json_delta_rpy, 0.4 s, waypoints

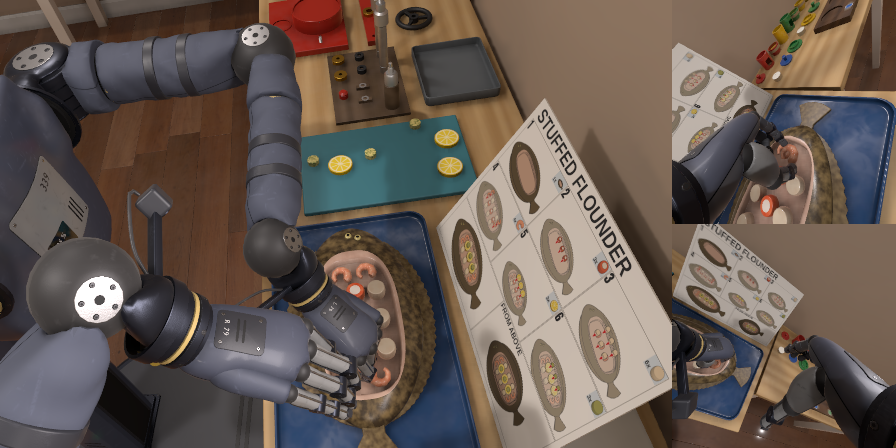R 458 -259 310, 0 0 -100, 100 0 0, 96, tips 15 -12 123, 21 106 124, 4 106 125, -13 107 122, -28 104 102. L 501 -144 71, 0 0 -100, -82 57 0, 17, tips 15 -25 124, 16 -69 125, 6 -45 64, -10 -43 57, -22 -42 52. Base. Camera 565 -485 824, -9 62 -78, 99 0 -11

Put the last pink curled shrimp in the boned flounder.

{"right": {"position": {"x": -0.2, "y": 0.2, "z": 0.0}}, "left": {"position": {"x": -0.1, "y": -0.3, "z": -4.3}, "rotation": {"roll": -0.1, "pitch": 0.0, "yaw": 0.0}, "grip": 0.02, "thumb": {"thumb_x": 0.7, "thumb_y": -5.1, "thumb_z": -1.0}, "index": {"index_x": -0.1, "index_y": 3.9, "index_z": -0.9}, "middle": {"middle_x": 0.0, "middle_y": 0.9, "middle_z": 1.9}, "ring": {"ring_x": 0.0, "ring_y": 0.9, "ring_z": 2.0}, "little": {"little_x": 0.1, "little_y": 0.5, "little_z": 1.6}}}
